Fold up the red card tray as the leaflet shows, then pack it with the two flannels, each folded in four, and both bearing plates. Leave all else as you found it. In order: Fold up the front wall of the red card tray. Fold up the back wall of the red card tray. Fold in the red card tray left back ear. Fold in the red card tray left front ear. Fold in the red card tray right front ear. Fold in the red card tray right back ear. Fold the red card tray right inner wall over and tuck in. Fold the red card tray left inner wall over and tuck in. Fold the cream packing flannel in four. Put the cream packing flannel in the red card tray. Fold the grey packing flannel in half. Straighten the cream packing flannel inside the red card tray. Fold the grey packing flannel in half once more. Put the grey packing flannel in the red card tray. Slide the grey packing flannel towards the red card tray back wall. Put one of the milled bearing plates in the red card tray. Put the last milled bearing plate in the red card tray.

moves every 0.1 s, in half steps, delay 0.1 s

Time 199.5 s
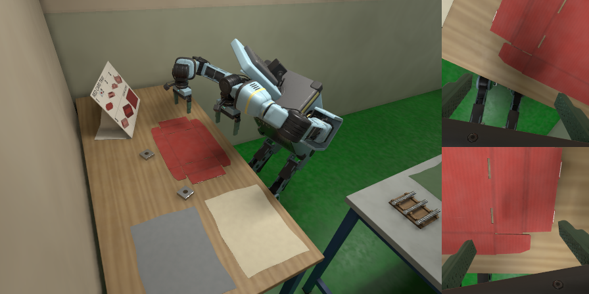C539 R461689570500600500436500577110e478656641 L519668497500600500436500577110e577629447

hold
E493490
E475465
E452433
E435409
E431404
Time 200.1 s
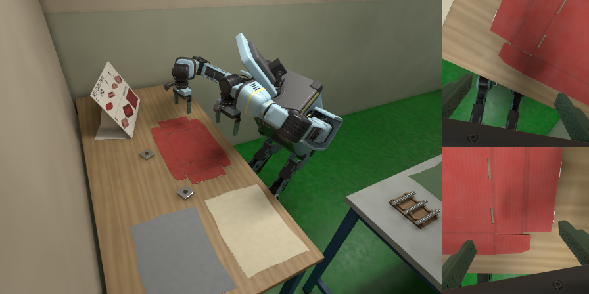C539 R461689570500600500436500577110e478656641 L519668497500600500436500577110e577629447

E443421
E465452
hold
hold
hold
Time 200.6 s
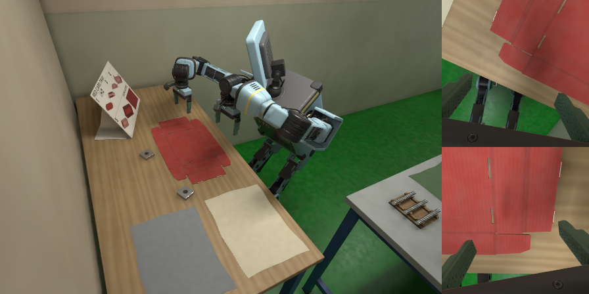C539 R461689570500600500436500577110e478656641 L519668497500600500436500577110e577629447

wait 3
E503500
E519504
E545511
E577519
E607527
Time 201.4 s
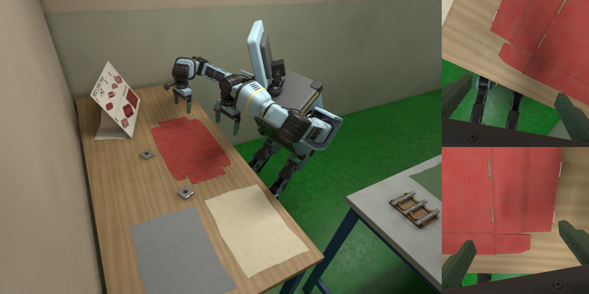C539 R461689570500600500436500577110e478656641 L519668497500600500436500577110e577629447

E632533
E648537
E655539
E652538
E638534
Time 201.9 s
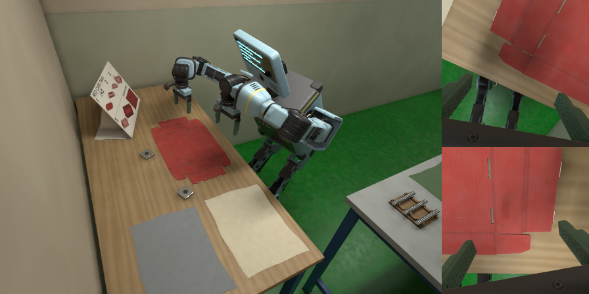C539 R461689570500600500436500577110e478656641 L519668497500600500436500577110e577629447

E616529
E586521
E552513
hold
hold
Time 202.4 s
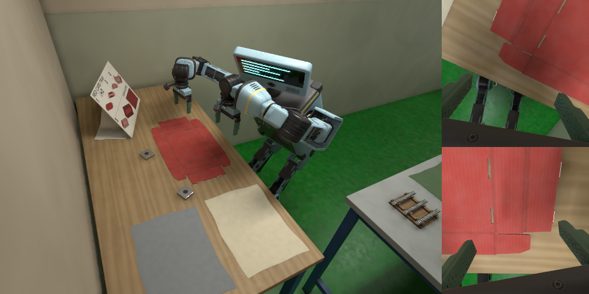C539 R461689570500600500436500577110e478656641 L519668497500600500436500577110e577629447

hold
hold
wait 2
E499501
E484511
E456529
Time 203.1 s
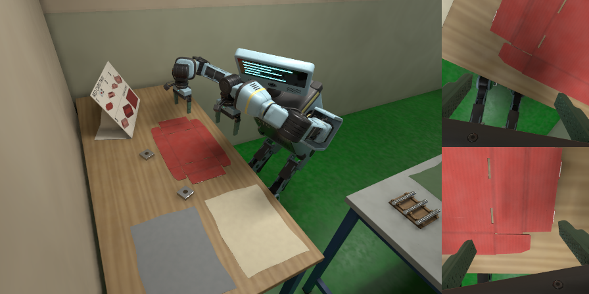C539 R461689570500600500436500577110e478656641 L519668497500600500436500577110e577629447

E427549
E411559
E417555
E443538
hold
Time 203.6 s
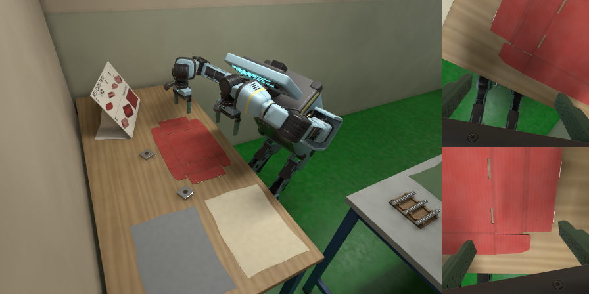C539 R461689570500600500436500577110e478656641 L519668497500600500436500577110e577629447

hold
hold
hold
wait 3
B501496495
B503489485
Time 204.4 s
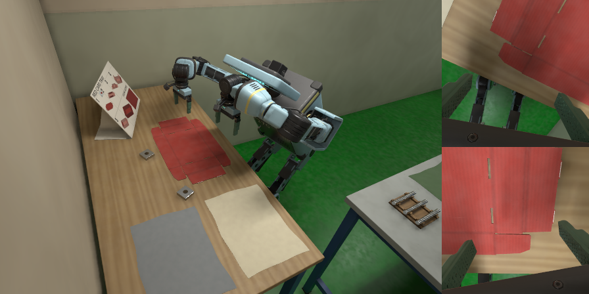C539 R461689570500600500436500577110e478656641 L519668497500600500436500577110e577629447

B506482474
B508475466
B509471460
B510469457
B510469457
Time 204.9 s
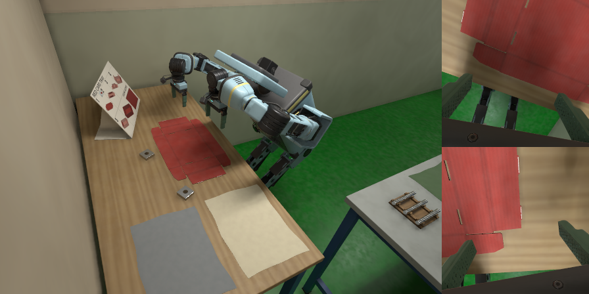C539 R452689594500600500445500584110e478656665 L501669515500600500446500584110e550629461

B509471460
B507476467
B505483476
B503491487
hold
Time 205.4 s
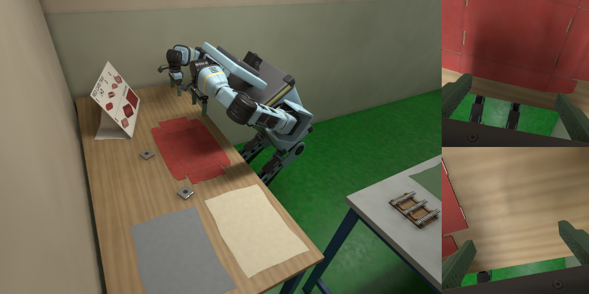C539 R446689621500600499456501590110e480656686 L485669537500600500457500590110e529629474

hold
hold
hold
hold
hold
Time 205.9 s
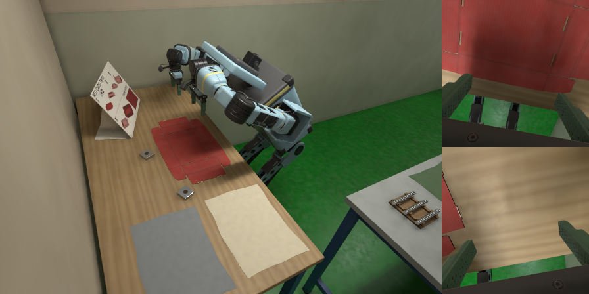C539 R446689621500600500456500590110e480656685 L485668536500600500457500590110e529629474

hold
R505500494500496500500 L501504494
R509500487500490500500 L501506489
R512500481500486500500 L501508485
R513502478500486500500 L502510483500500500497
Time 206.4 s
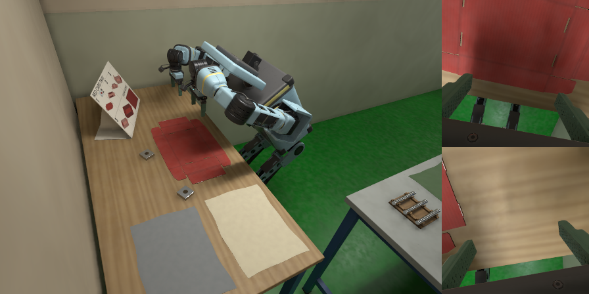C539 R448689618500600500451500587110e479655684 L485670534500600500457500590110e529629472

R517502475500484500500 L501514480
R518502473500482500500 L501514480500500500497
R519502471500480500500 L500516478
R520502470500480500500 L501516476
R520504468499478502500 L501518476
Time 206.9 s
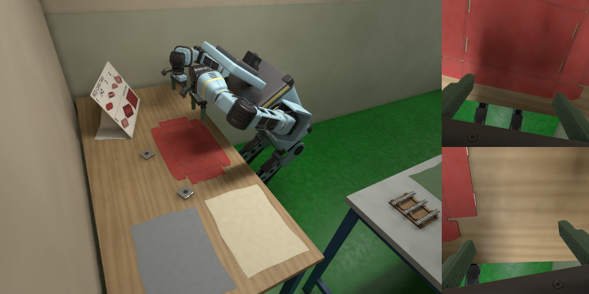C539 R452689612500600500438500579110e477654682 L485673529500600500457500590105e531632468

R524506465499476502500 L501520476500500500497
R524506465500474500500 L501522476
R526506461500474500500e485484477 L502522474
R527508460500474500500 L502524474
R527510460500472500500 L499524475500498500496
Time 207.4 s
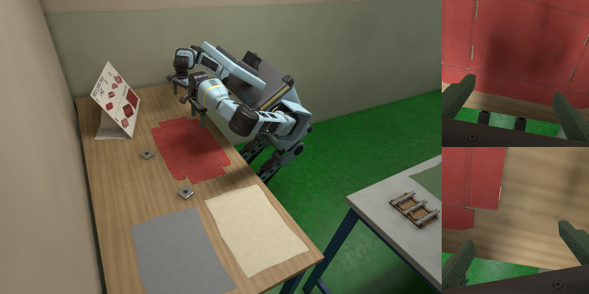C539 R458691601499600500421499562110e473651676 L485679522500600500457500590102e533636463

R528510458500470500500 L498526477
R528510458499470502500 L500526478
R529512456499470502500 L499528479e507512486
R529514456500470500500 L497528479498500499497e505510489
R529514456500470500500 L496530480e505512489
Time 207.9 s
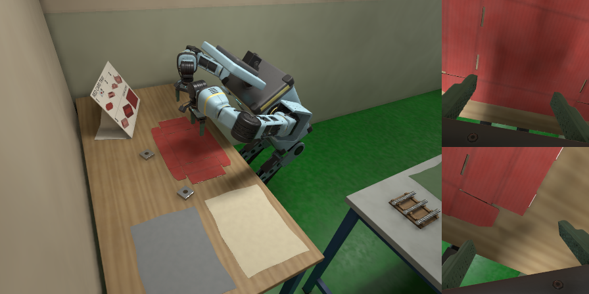C539 R467694588498600499406498534110e466648664 L485687515500600500456500590095e535640457

R528514458500470500500 L496530485
R528514458500470500500 L495530487
R528514458499470502500e485488454 L495530487
R528516458499472502500 L495530488
R528516458500472500500 L494530490500500500497
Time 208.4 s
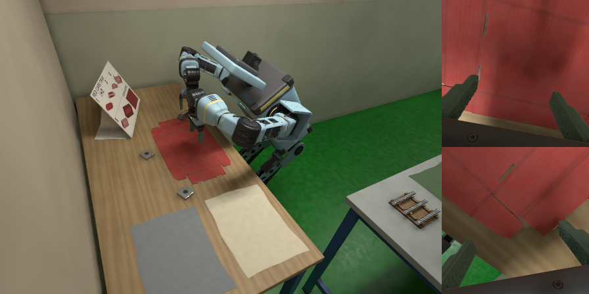C539 R474698576497600499400497506110e461646652 L484695512500600500456500590095e536645455

R527518460500472500500 L494532490
R523518462499474502500 L494530490
R524520465499474502500 L497530492
R524522465500476500500 L496528494
R521524466500478500500 L496526494
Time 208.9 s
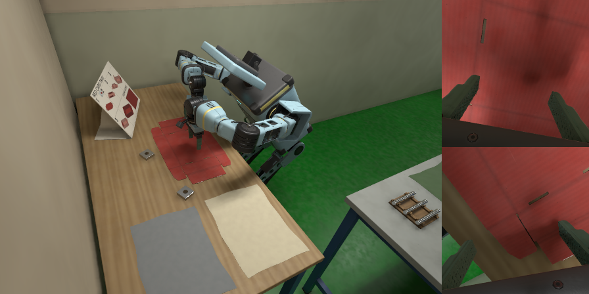C539 R480703567496600498401496483110e457647641 L482703510500600500456500590092e536649454

R520524470502478501500 L496526494
R518524473501480503500e495504462 L496524494
R517524475499482502500e497504465 L497522496
R516522477500484500500e497504470 L497522496
R515520478500484500500 L497520496
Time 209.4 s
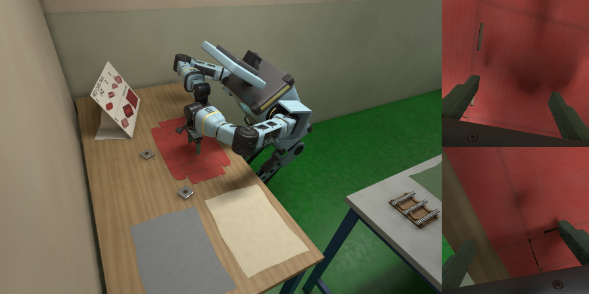C539 R485709559496600498407495465110e455649629 L481710508500600500456500590092e535652453

R512516481499486502500 L496516498
R510514485500490500500 L498514499
R506508492500494500500
hold
L500500500
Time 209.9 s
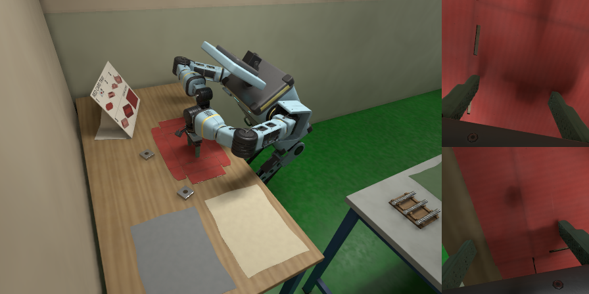C539 R488713555495600498410495456110e455651623 L481713508500600500456500590092e535655453

hold
hold
L500506500
L500510500
L500512500
L500512500
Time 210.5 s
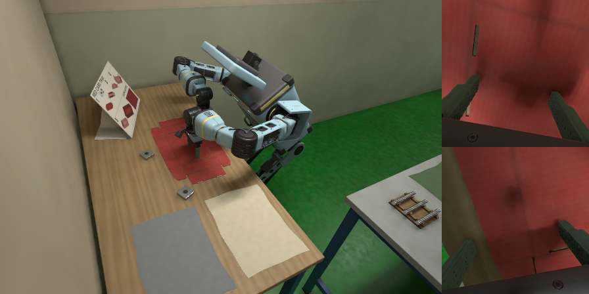C539 R488713555495600498410495456110e455651623 L481715508500600500456500590092e535655453

L500514500
L500514500
L500514500
L500514500
L500514500
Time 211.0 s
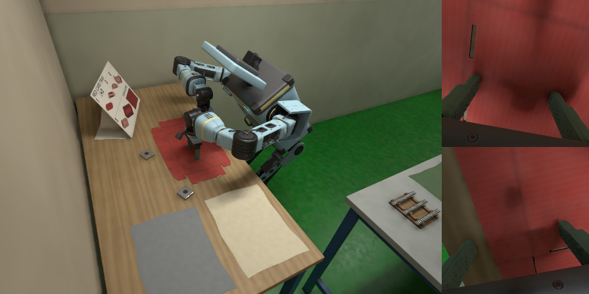C539 R488713555495600498410495456110e455651623 L481717508499600500456500590092e535657452

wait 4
R498502499
R496506498
R495510497
R496512498
R498510499
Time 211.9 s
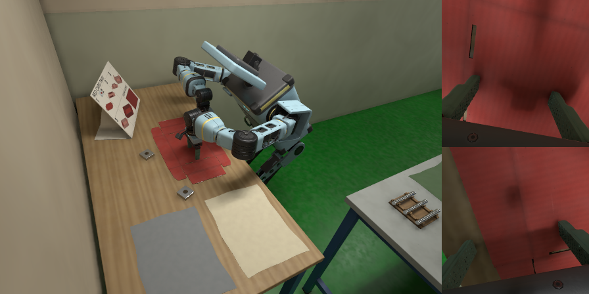C539 R487715554495600498410495456110e455652623 L481717508499600500456500590092e535657452

R498508499
R498506499
R498504499
R498504499
hold
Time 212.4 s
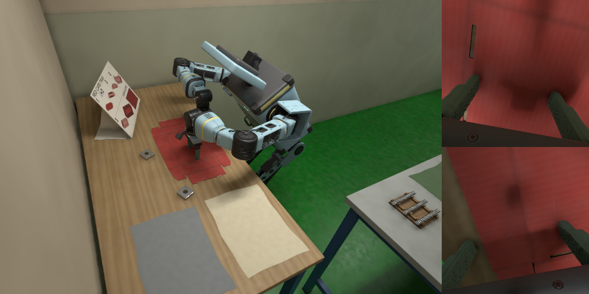C539 R487716554495600498410495456110e455653623 L481717508499600500456500590092e535657452

R498504499
R500504500
R500504500
R498504499
R498504499
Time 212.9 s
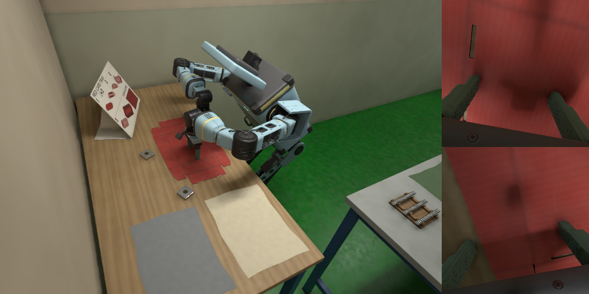C539 R487717554495600498410495456110e455654623 L481717508499600500456500590092e535657452

R498500499
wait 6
R496502498
R493502496
R491502496
R491502496
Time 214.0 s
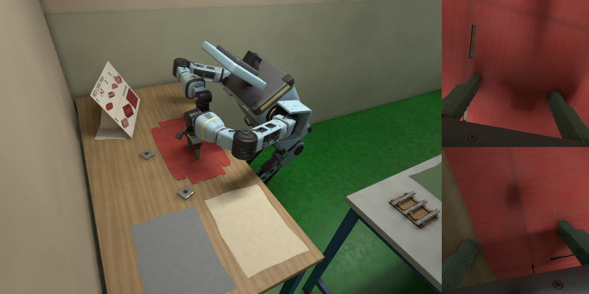C539 R487717554495600498411495456110e455654623 L481717508499600500456500590092e535657452

R493502496
R495500497
R495500497
hold
R496502498
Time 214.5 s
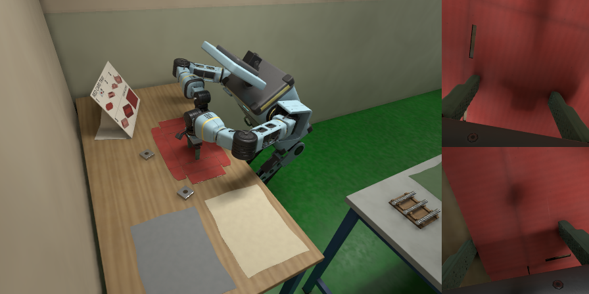C539 R485717553495600498410495456110e455654623 L481717508499600500456500590092e535657452

R496502498
hold
R495502497
hold
R498500499500500500500
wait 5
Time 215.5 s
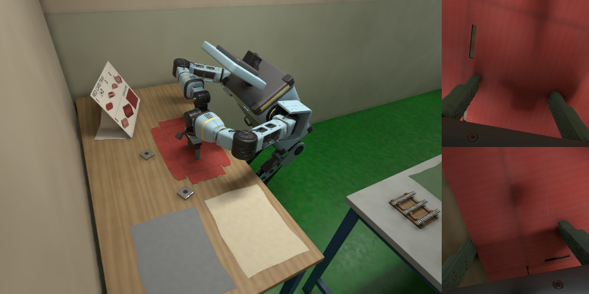C539 R485717553495600498411495456110e455654623 L481717508499600500456500590092e535657452

hold
R496502498
R496500498
R496496498
R496494498
R496494498
R496492498
R496490498
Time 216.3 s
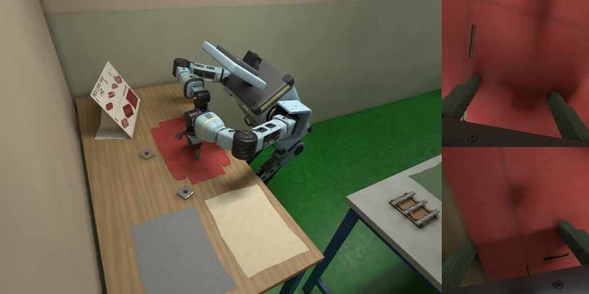C539 R485716553496600498411495456110e455654623 L481717508499600500456500590092e535657452

R495488497
R496488498
R496490498
R496490498
R496490498
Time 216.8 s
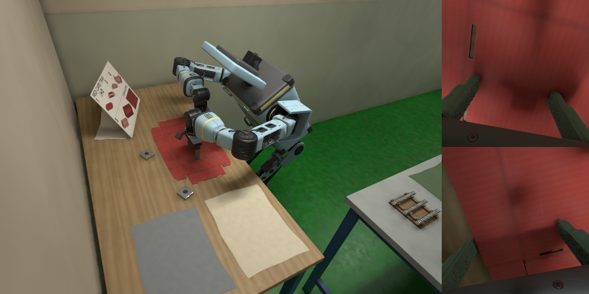C539 R484712553495600498410495456110e455652623 L481717508499600500456500590092e535657452

R496492498
R496494498
R496496498
hold
hold
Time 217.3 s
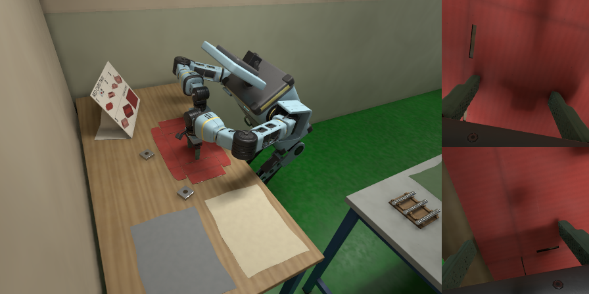C539 R484711552495600498410495456110e455651623 L481717508499600500456500590092e535657452

hold
L502516501
L502518501
L502520501
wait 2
R502502501 L502522501
R504506500
R507510499
R508512497
R508514497498502499500
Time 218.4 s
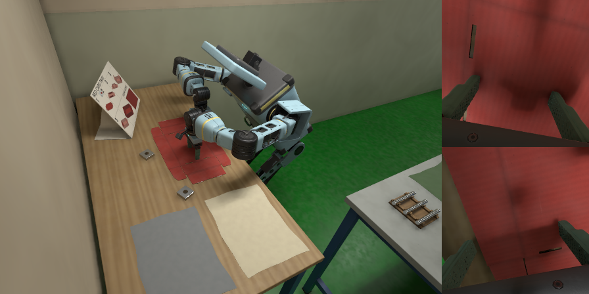C539 R485712552495600498410495456110e455652622 L481717508499600500456500590092e535657452

R507516495
R505516494
R503514495
R500512496
R500510496
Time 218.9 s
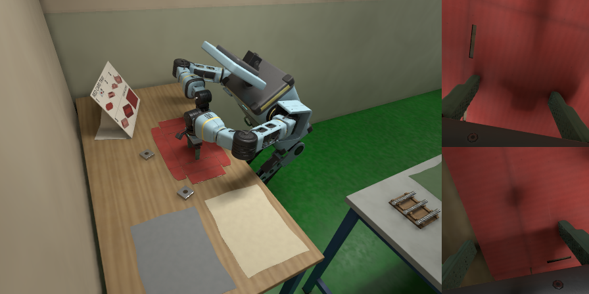C539 R487716551496600497410495457110e455654620 L481717508499600500456500590092e535657452

R499506497
hold
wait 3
R496502498
hold
hold
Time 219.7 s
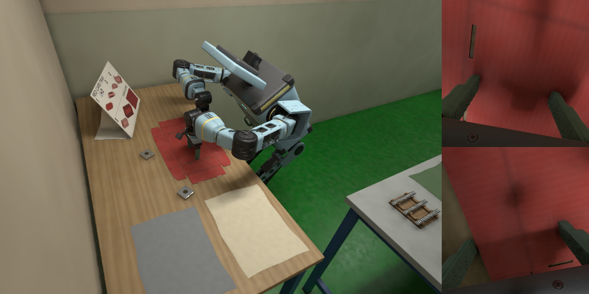C539 R487717551496600497410495457110e455655620 L481717508499600500456500590092e535657452

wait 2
R498502499
hold
R495502497
hold
R495502497
R495502497
hold
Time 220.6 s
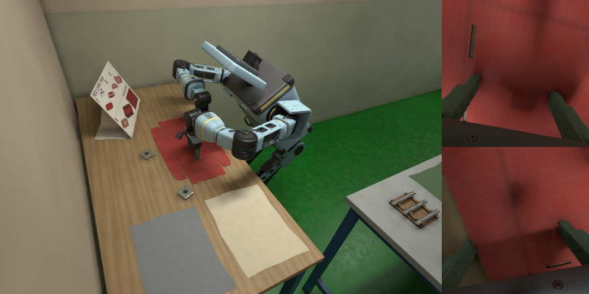C539 R486717550496600498410495456110e455655620 L481717508499600500456500590092e535657452

R493500496
hold
R493500496
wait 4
R493498496
R493496496
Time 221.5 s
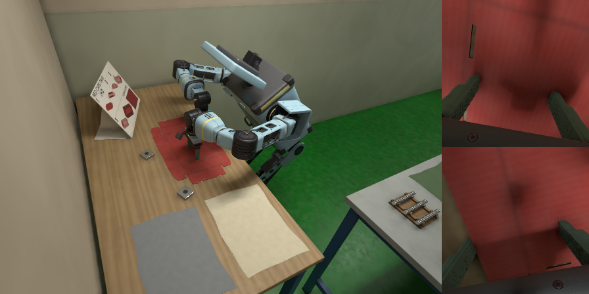C539 R486717550496600498410496456110e455655620 L481717508499600500456500590092e535657452

R493492496499500502500
R493490496
R493488496
R493488496
R493488496
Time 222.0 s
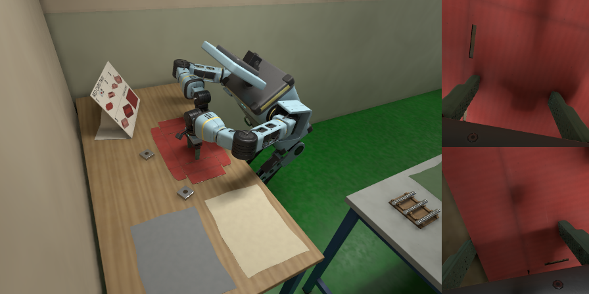C539 R486715550496600498410495456110e455654620 L481717508499600500455500589092e535657452

R493490496e502486501
hold
R494496495
hold
hold
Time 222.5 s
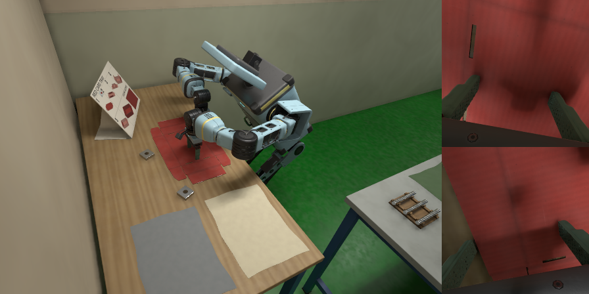C539 R485713550495600497410495456110e455652620 L480717508499600500455500589092e535657452

R502504501501500498500
R505508503502498496500
R505512503
R504514502
R500512500501500498500
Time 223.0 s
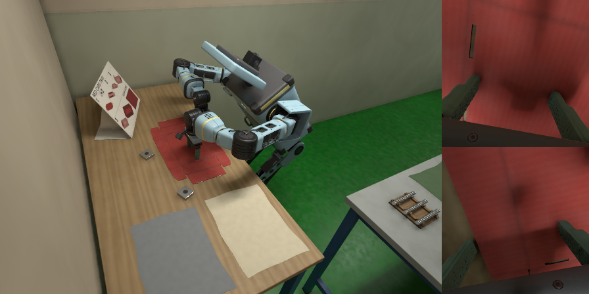C539 R486716550497600498411497455110e455654620 L480717508499600500455500589092e535657452

R498510499
R498506499
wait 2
R498502499
hold
R498504499
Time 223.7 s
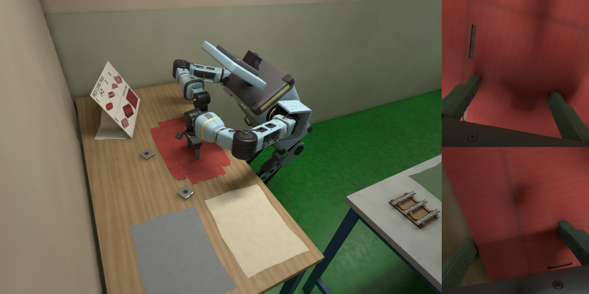C539 R486717550498600498411497455110e455655620 L480717508499600500455500589092e535657452

hold
hold
R500502500
hold
R498502499
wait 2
R496502498
R495502497
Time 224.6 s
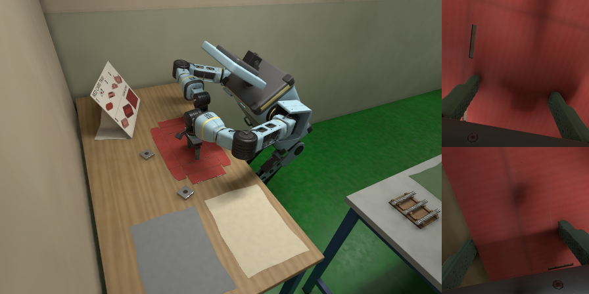C539 R486717550498600498411497455110e455655620 L480717508499600500455500589092e535657452

R493502496
hold
R495502497
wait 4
R495500497
R495498497
R495496497
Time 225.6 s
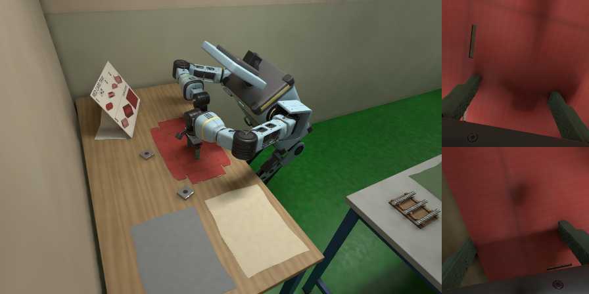C539 R486717550498600499411498455110e455655620 L480717508499600500455500589092e535657452

R495494497
hold
hold
hold
R493498496
R493496496
